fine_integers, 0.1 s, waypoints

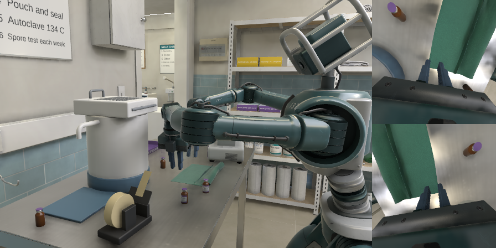R 509 -86 54, 0 20 -98, 100 0 0, 20. L 509 80 55, 0 -21 -98, -100 0 0, 20. Base. Camera 126 971 379, 36 -92 -17, -93 -36 1
50901,-8592,5359,-21176,-21108,-2159,1980,50878,7999,5502,21072,-21093,2316,1987,0,0,0

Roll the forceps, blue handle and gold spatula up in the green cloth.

50636,-8622,1610,-21172,-21104,-2143,1980,50830,7945,1777,21060,-21090,2293,1987,-2,12,2
